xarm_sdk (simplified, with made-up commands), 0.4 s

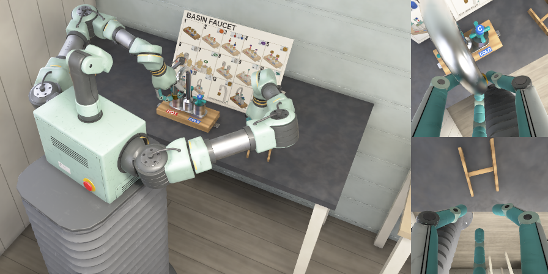R 540 -260 979, 0 0 -100, -33 -95 0, 50, tips 0 -32 146, 29 17 146, -29 17 146. L 477 72 1028, 38 -12 -92, 17 -96 20, 23, tips 0 21 146, 16 -9 146, -16 -10 145. Base. Camera -598 -828 2205, 58 40 -71, 60 -80 3
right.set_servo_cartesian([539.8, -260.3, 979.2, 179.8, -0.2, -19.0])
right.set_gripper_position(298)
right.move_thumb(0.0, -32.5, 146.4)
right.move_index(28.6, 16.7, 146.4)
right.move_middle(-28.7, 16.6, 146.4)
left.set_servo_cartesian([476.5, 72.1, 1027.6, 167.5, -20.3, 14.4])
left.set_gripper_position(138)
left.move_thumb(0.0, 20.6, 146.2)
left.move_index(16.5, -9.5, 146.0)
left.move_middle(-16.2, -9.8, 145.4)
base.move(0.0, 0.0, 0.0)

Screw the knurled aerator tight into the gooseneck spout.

right.set_servo_cartesian([539.8, -261.1, 979.0, 179.9, -0.2, -19.0])
right.set_gripper_position(300)
right.move_thumb(0.0, -32.7, 146.4)
right.move_index(29.0, 16.8, 146.5)
right.move_middle(-28.9, 16.8, 146.5)
left.set_servo_cartesian([477.0, 68.3, 1028.5, 167.4, -20.6, 74.5])
left.set_gripper_position(48)
left.move_thumb(0.0, 13.2, 143.0)
left.move_index(7.8, -3.9, 141.7)
left.move_middle(-8.4, -4.8, 141.3)
base.move(0.2, 0.0, 0.0)
